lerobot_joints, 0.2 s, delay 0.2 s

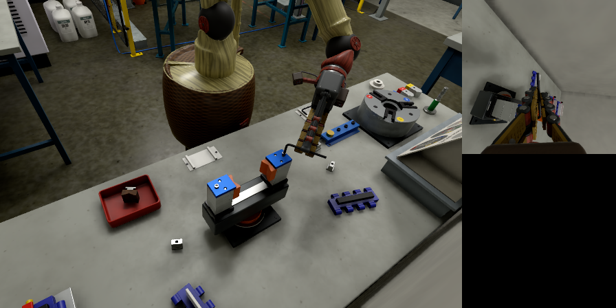R joints 6 -12 57 90 -83 56 38, 559 -288 241, 23 -86 -46, 11 -45 89, 4. Torso joints 207. Camera 684 -769 692, -39 56 -73, 78 63 7
{"j1.pos": 6.3, "j2.pos": -11.6, "j3.pos": 56.9, "j4.pos": 89.7, "j5.pos": -83.1, "j6.pos": 56.4, "j7.pos": 38.4, "grip.pos": 3, "t1.pos": 206.8}

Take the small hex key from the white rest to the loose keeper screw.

{"j1.pos": 6.4, "j2.pos": -11.9, "j3.pos": 56.7, "j4.pos": 89.9, "j5.pos": -82.9, "j6.pos": 56.3, "j7.pos": 38.1, "grip.pos": 0, "t1.pos": 206.9}
